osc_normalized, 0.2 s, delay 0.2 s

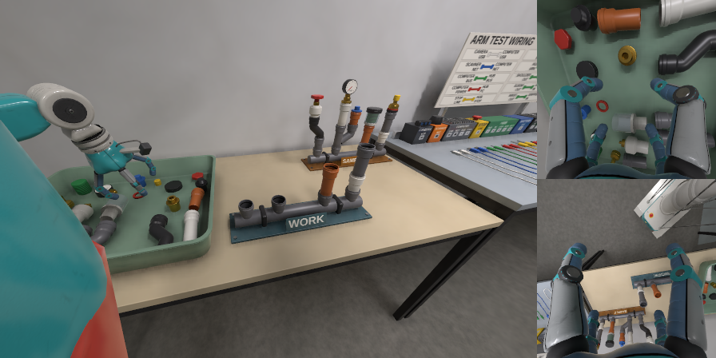R 486 -100 466, 0 0 -100, 0 100 0, 126, tips 0 -73 123, 72 0 123, 0 72 123, -72 0 123. L 185 594 125, 22 15 -96, 8 -99 -14, 86, tips 0 50 123, 49 0 123, 0 -50 123, -50 0 123. Base. Head 43 33. Camera 141 61 397, 61 57 -55, 68 -73 0

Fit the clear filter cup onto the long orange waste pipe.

[0.000, 0.000, 0.000, 0.000, 0.000, 0.000, -1.00, 0.000, 0.000, 0.000, 0.000, 0.000, 0.000, 0.000, 0.000, 0.000, 0.000, 0.000, 0.000, -0.124, 0.142, -0.076, -0.093, 0.111, 0.084, -0.36, 0.000, 0.000, 0.000, 0.000, 0.000, 0.000, 0.000, 0.000, 0.000, 0.000, 0.000, 0.000, 0.000, 0.000, 0.000, 0.000, 0.000]
